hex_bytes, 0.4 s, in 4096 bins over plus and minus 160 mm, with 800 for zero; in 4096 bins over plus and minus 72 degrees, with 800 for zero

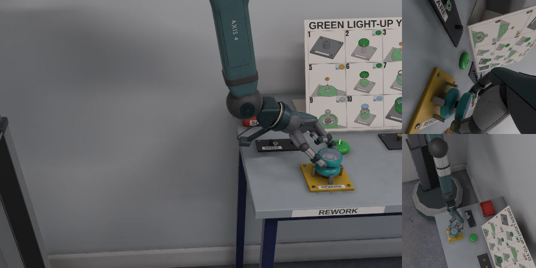R 275 564 797, 63 60 -49, 61 0 79, 34, tips 16 13 124, 15 78 125, 6 45 63. Camera 627, -1 53 85, 100 2 0

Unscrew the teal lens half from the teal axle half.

7F67FA80E83E8A683797681C72C8117F18DA815800800800
